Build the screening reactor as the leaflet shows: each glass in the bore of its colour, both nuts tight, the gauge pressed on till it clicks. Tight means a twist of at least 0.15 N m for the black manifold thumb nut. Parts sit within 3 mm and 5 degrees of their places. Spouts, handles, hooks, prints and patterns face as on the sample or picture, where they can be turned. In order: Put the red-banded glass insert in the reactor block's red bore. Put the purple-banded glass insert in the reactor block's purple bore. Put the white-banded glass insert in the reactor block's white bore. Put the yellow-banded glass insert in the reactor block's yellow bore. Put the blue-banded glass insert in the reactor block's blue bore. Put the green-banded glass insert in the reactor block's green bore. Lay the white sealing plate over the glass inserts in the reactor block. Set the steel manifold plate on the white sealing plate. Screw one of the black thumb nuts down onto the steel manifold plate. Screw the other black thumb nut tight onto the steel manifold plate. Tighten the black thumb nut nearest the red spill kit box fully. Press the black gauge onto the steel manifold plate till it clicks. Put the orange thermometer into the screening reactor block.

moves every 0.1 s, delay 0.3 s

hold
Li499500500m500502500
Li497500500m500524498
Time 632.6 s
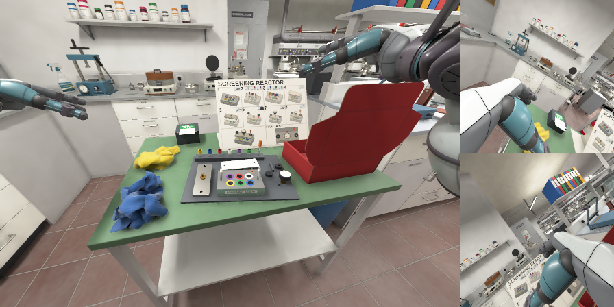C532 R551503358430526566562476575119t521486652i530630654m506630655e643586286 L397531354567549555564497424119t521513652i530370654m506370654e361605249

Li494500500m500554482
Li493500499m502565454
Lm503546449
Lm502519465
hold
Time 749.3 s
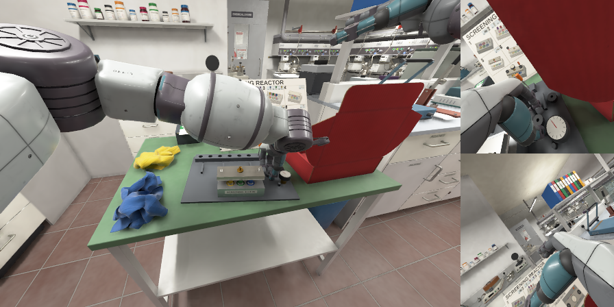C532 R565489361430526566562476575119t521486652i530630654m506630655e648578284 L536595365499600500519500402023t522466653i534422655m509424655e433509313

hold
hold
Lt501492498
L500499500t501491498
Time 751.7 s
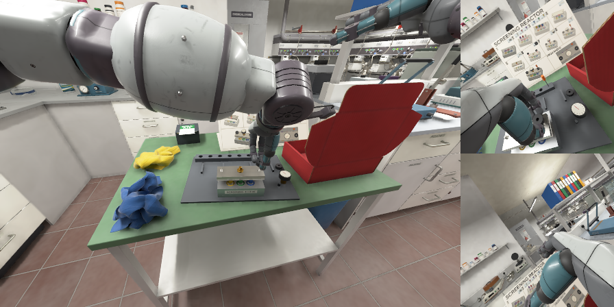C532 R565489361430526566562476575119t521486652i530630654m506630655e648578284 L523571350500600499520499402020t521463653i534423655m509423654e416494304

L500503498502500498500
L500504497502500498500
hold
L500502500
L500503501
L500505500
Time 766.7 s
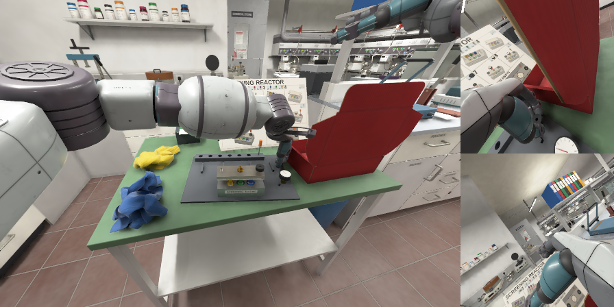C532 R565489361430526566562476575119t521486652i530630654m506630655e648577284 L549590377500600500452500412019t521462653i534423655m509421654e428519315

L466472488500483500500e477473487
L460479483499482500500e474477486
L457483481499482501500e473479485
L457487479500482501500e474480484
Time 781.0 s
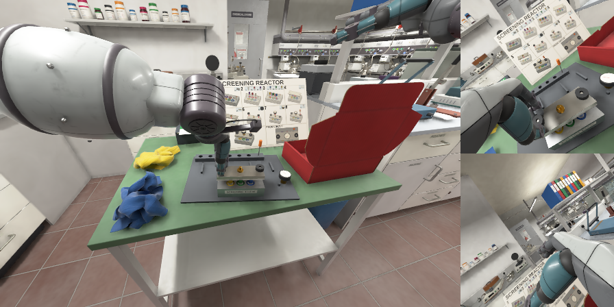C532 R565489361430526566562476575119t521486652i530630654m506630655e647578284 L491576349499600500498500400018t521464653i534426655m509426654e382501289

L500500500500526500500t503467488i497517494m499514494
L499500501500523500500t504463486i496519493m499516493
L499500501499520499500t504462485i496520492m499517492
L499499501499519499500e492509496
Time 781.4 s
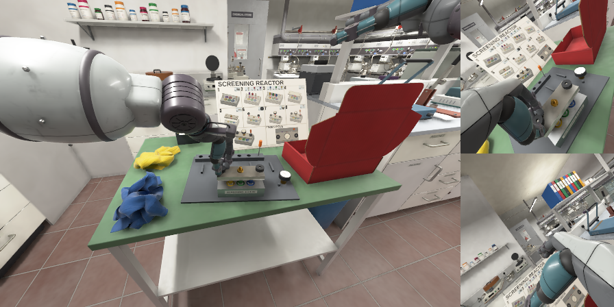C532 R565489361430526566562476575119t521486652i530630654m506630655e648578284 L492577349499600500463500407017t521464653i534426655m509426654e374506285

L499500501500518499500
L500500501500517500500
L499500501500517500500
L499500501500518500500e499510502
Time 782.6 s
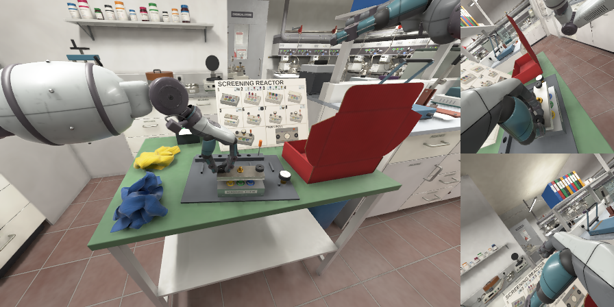C532 R565489361430526566562476575119t521486652i530630654m506630655e648578284 L492576349500600500405500470017t523463653i534426655m508427654e369522285

L499500501500506500500
L499500501499506500500
L499500500499506501500
L499500500500506501500
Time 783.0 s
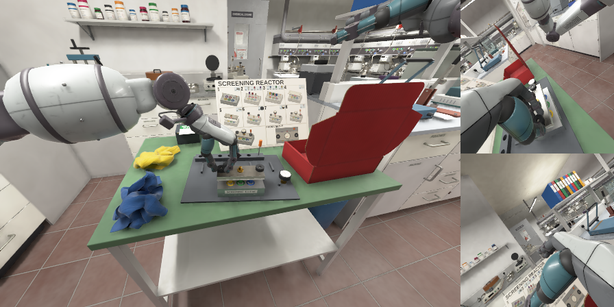C532 R565489361430526566562476575119t521486652i530630654m506630655e648578284 L492576349500600500401500488017t523463653i534425655m509427654e371525288

L499500500500506500500
L499500500500506500500
L499500501500506501500
L499500501499506501500e505499504
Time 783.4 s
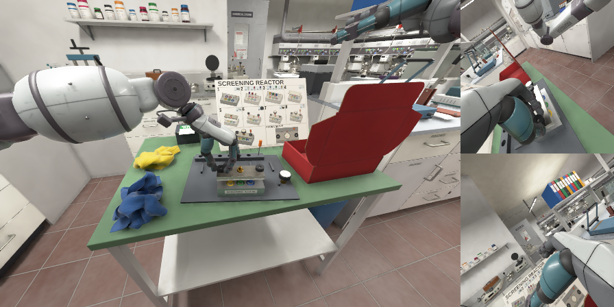C532 R565489361430526566562476575119t521486652i530630654m506630655e647578284 L491576349500600500400500496017t523463653i534425655m509426654e372528289

L499500500499506501500t499463485
L499500500500506500500
L499500500500506500500
L499500501500506501500
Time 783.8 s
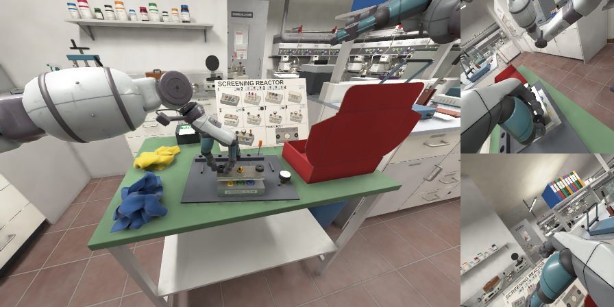C532 R565489361430526566562476575119t521486652i530630654m506630655e647578284 L491576349500600500400500505017t523463653i534425655m509426654e373529291

L499500501500506501500
L499500501500506501500
L499500501500506500500
L499500501499507500500
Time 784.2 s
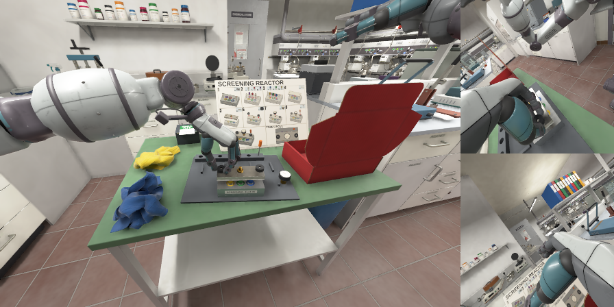C532 R565489361430526566562476575119t521486652i530630654m506630655e647578284 L492576349500600500401500514017t522463653i534425655m509426654e375530292

L499500501499511501500
L499500500500515501500e513501510
L499500500500513501500
L499500501500509501500
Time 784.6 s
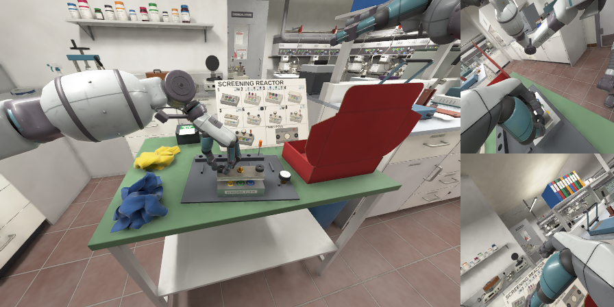C532 R565489361430526566562476575119t521486652i530630654m506630655e648578284 L492576349500600499403501524017t522463653i534425655m509426654e377532294

L499500501500507500500
L499500501500506500500
L499500501500506501500
L499500500500507501500
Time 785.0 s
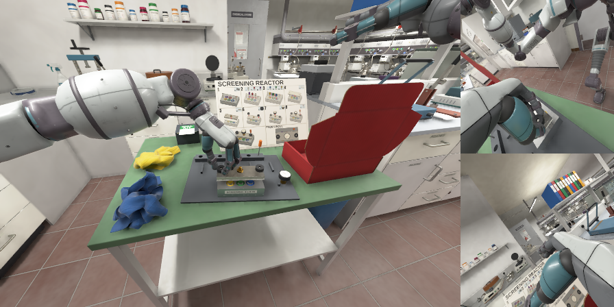C532 R565489361430526566562476575119t521486652i530630654m506630655e647578284 L491576349500600500408500540017t523463653i534425655m509426654e380533297

L499500500500507501500t498464485
L499500501499506501500
L499500501499506501500
L499500501500506501500
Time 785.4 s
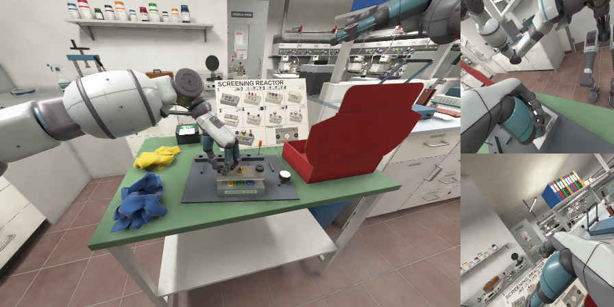C532 R565489361430526566562476575119t521486652i530630654m506630655e647578284 L491576349500600500412500548017t523463653i534425655m509426654e382534298

L499500500500507501500e505498503
L499500500500508501500
L499500501500511501500
L499500500500514500500
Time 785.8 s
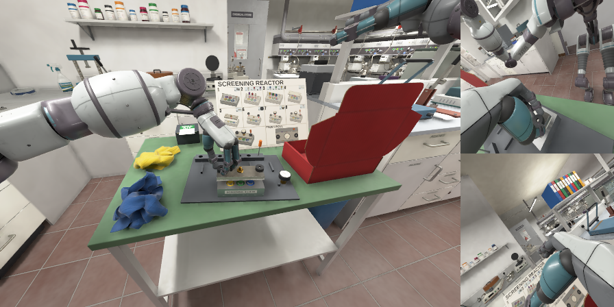C532 R565489361430526566562476575119t521486652i530630654m506630655e647578284 L491576349500600499416500555017t522463653i534425655m509426654e385535300

L499500500500511500500
hold
hold
Lt497472490i497517494m499512494
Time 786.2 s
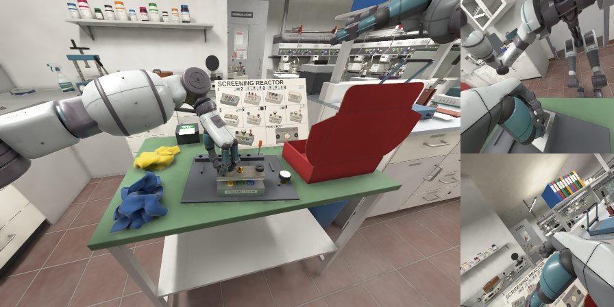C532 R565489361430526566562476575119t521486652i530630654m506630655e647578284 L491576349501600499426501568017t523463653i534425655m509426654e388536302

Lt499490497i499506498m500504498
Lt500501500i500499500m501500500
Lm501500500
Lt499501500m500499500
Li499500500
Lt499502500i499498500m500497500
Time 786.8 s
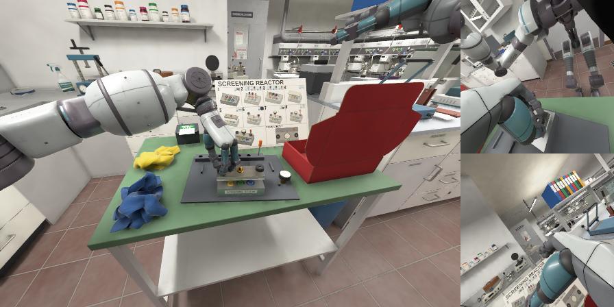C532 R565489361430526566562476575119t521486652i530630654m506630655e648578284 L491576349501600499427501569018t523464653i535424655m509425654e389536303

Lt499506500i499493499m500492500
Lt499506500i500491499m500489500
Lt499502500i500494499m500492500
Li500499500m500498500
Lm500501500
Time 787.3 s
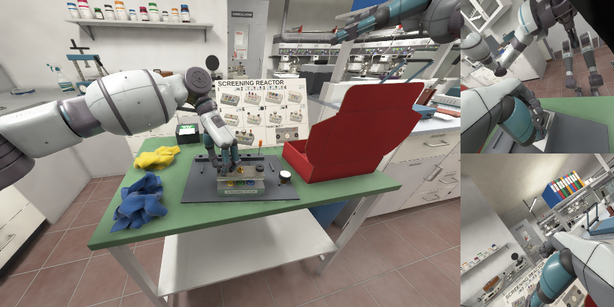C532 R565489361430526566562476575119t521486652i530630654m506630655e648578284 L491576349500600499428501569030t523469653i534418655m509418654e390536303

Lm500502500
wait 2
L500493500t499501500i500499500m500499500e501492500
L501486500500498500500
L504487500500492500500
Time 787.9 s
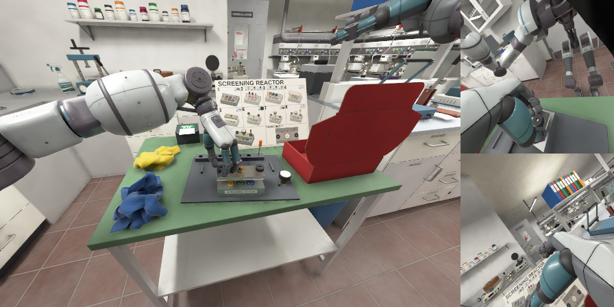C532 R565489361430526566562476575119t521486652i530630654m506630655e648578284 L491576349500600499428500569034t522470653i534415654m509415654e390536303

L506493500500485500500
L507497501500482500500
L507498501500482500500e490491493
L508499500500482500500
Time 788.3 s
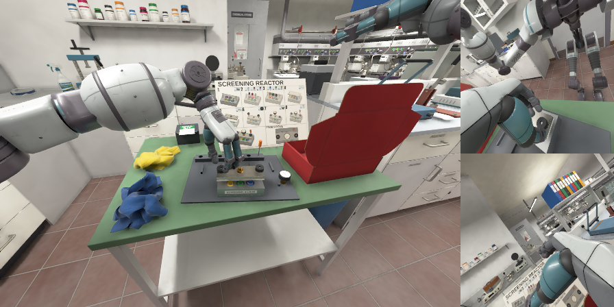C532 R565489361430526566562476575119t521486652i530630654m506630655e647578284 L492572349500600499422500563036t521470653i534414654m509414654e389533302

L509498500501481499500
L509499500501481499500
L508499500500482499500
L508499500500482499500e492490493
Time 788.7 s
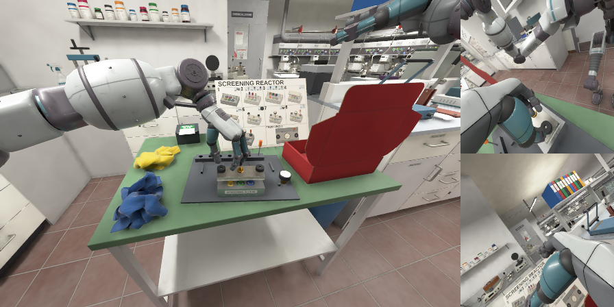C532 R565489361430526566562476575119t521486652i530630654m506630655e647578284 L496571349499600499408499539036t521470653i534414654m509414654e385530300

L509499501501482500500e493487493
L509499500501482500500e494485493
L509499500500482499500e494486493
L509499500500482499500e496485494
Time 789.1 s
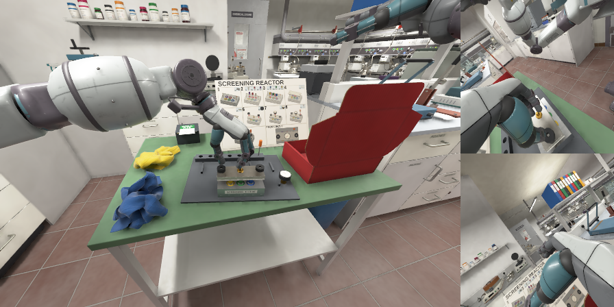C532 R565489361430526566562476575119t521486652i530630654m506630655e648578284 L500571349499600499401499512036t521470653i534414654m509414654e381526296

L508500500500482500500e498481494
L508499500501482500500
L509499500501482499500
L509499500501482499500
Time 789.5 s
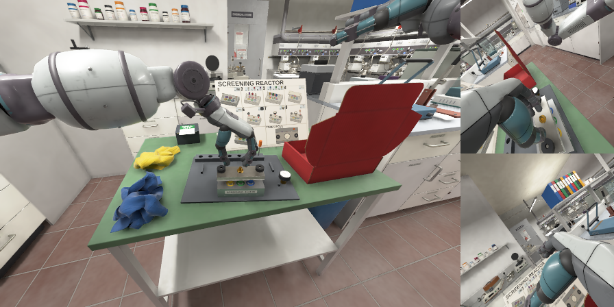C532 R565489361430526566562476575119t521486652i530630654m506630655e648578284 L504571350499600499401499484036t521470653i534414654m509414654e380520294

L509500500500482500500e505476496
L509500500500482500500e508475497
L510500499501482500500e511475498
L509500500501482500500e511476498
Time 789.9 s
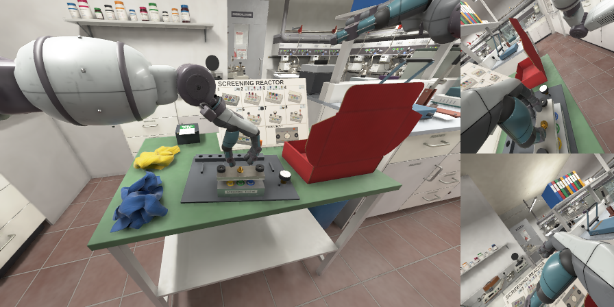C532 R565489361430526566562476575119t521486652i530630654m506630655e648578284 L507570350500600499409499458036t521470653i534414654m509414654e380511292

L508500500500482500500e513477499
L509500500500482500500
L509500500500482500500
L509500500501481500500e515493506
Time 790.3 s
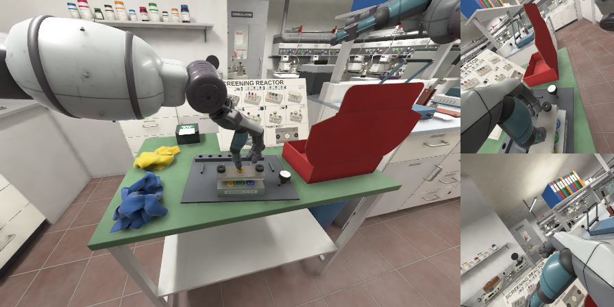C532 R565489361430526566562476575119t521486652i530630654m506630655e648578284 L511570350499600499424499435036t521470653i534414654m509414654e385501291

L509501500501481500500e514503510
L509501500500482500500
L509501501500482500500
L509500500500482501500
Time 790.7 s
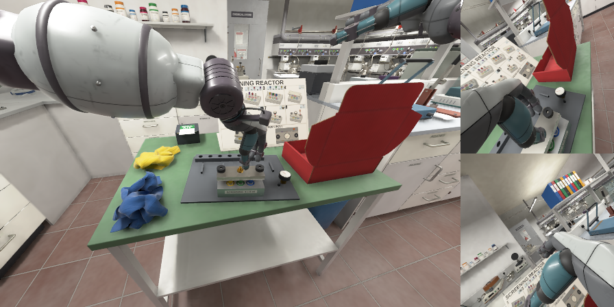C532 R565489361430526566562476575119t521486652i530630654m506630655e647578284 L515570350500600500446500416036t521470653i534414654m509414654e391494293

L510501499500482501500
L510501500500482501500e522497510
L509502501500482501500e521506513
L507504501500483500500e520507512
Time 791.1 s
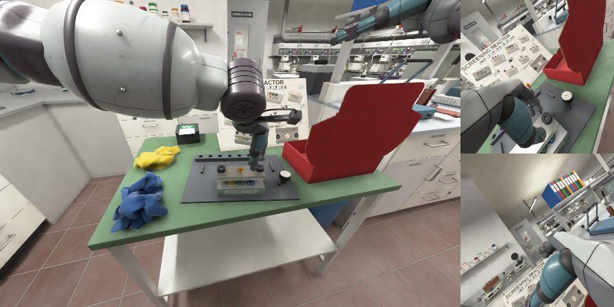C532 R565489361430526566562476575119t521486652i530630654m506630655e648578284 L519571350500600499471499404036t521470653i534414654m509414654e399493296

L506506500500486500500e520500508
L504510499501492501500e514501506
L502514499e507505505
L500511500
